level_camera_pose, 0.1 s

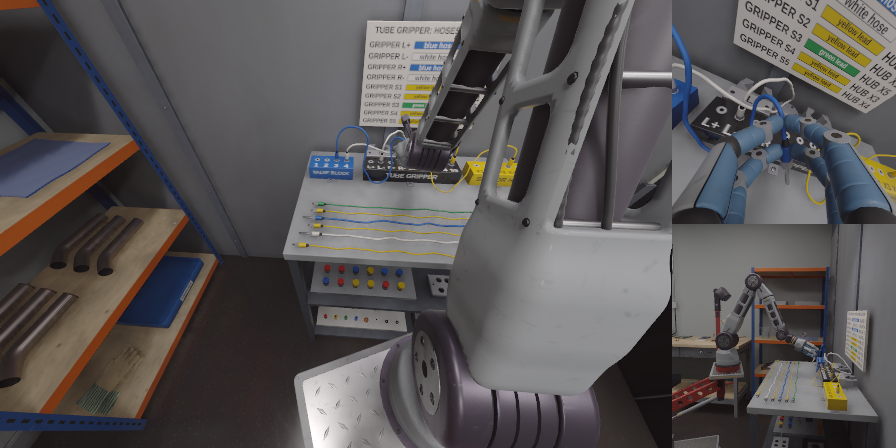R 224 353 640, 15 45 88, 89 -45 8, 0, tips 18 -8 146, 18 7 147, -18 13 145, -18 -9 145. Camera 500, 0 74 68, 100 0 0
R556588410515545588589455508000t500500500i500500500m500500500r500500500

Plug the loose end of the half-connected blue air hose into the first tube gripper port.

R546587416511529595595468498000t500531480i500457468m500460473r500539473
